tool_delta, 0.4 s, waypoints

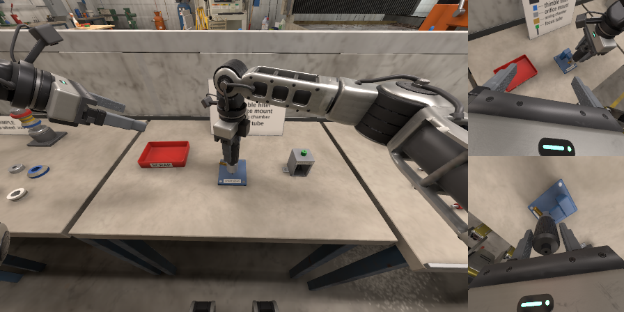R -6 324 344, 0 100 0, 42 0 91, 52. L -242 186 317, 51 67 54, 72 0 -69, 110. Base. Head 0 45. Camera 454, 0 71 71, 100 0 0

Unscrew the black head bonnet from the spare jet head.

R500500500500500613500 L500500500
